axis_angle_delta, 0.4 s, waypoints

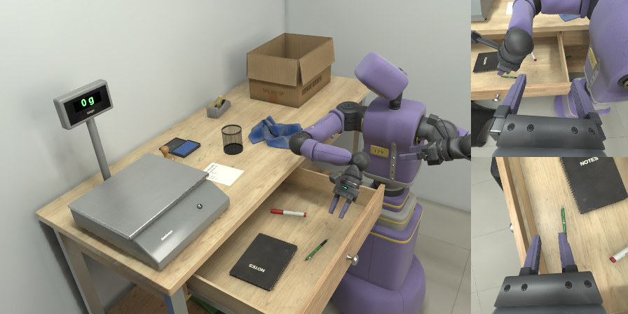R 437 -44 162, 64 -12 -76, -16 -99 2, 26. L 258 105 329, -5 -91 -41, -99 11 -13, 68. Camera 1407 330 1021, -67 -52 -53, -57 81 -8

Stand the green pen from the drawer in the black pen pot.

right position: -1.6 -3.6 0.2; rotation: 0.60 0.15 -0.78 2.0
left position: 0.0 -0.1 0.0; rotation: 0.44 -0.58 0.69 0.1
